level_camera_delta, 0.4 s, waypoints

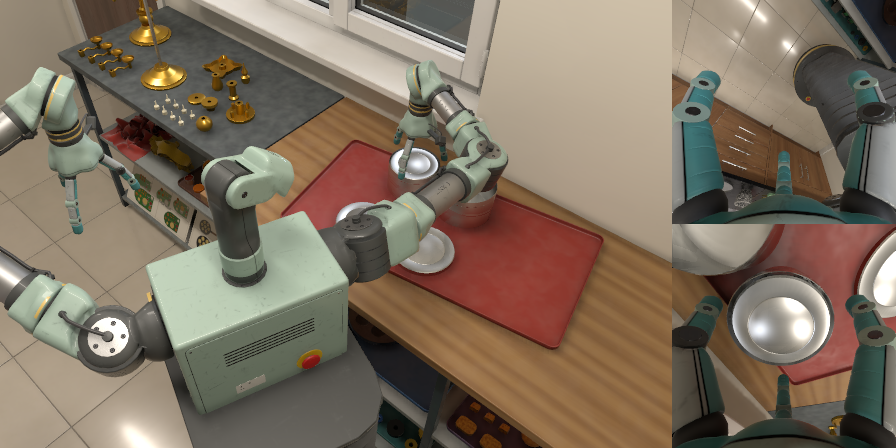R 208 1007 1191, 0 100 0, -100 0 -1, 142, tips 0 -80 147, 70 40 147, -70 39 147. L -480 802 827, 0 100 0, 90 0 44, 142, tips 0 82 147, 71 -41 147, -71 -41 147. Base. Camera 1919, 0 73 68, 100 0 0

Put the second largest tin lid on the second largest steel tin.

R453491450500500500500t500498500i500500500m500501500 L500500500500500500500 B500500500
